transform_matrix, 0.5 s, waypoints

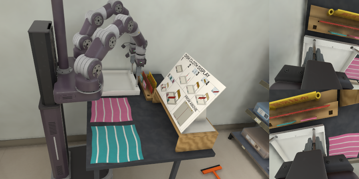R 432 133 150, -1 0 -100, -9 -100 0, 15. L 452 352 149, 0 0 -100, -9 -100 0, 15. Base. Camera 3 -1037 767, 29 81 -52, 96 -28 9
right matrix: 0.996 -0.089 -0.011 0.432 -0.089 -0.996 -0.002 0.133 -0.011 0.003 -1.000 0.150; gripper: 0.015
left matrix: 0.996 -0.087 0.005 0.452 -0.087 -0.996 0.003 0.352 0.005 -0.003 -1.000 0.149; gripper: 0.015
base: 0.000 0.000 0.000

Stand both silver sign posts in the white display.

right matrix: 0.996 -0.089 -0.008 0.434 -0.089 -0.996 0.001 0.134 -0.008 0.000 -1.000 0.138; gripper: 0.000
left matrix: 0.996 -0.086 0.004 0.452 -0.086 -0.996 0.005 0.352 0.004 -0.005 -1.000 0.137; gripper: 0.000
